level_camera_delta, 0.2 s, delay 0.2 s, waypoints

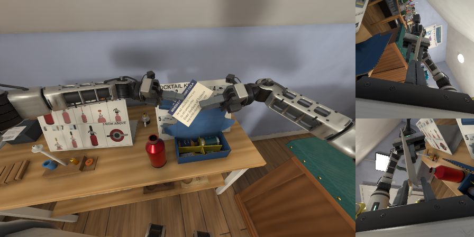R 82 253 303, -97 17 -19, 5 87 50, 30. L 10 241 334, 98 5 -18, -5 -87 -50, 0. Base. Camera 567, 0 72 70, 100 0 0

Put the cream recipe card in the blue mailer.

R500500500501501500470 L500500500500500500499 B500500500
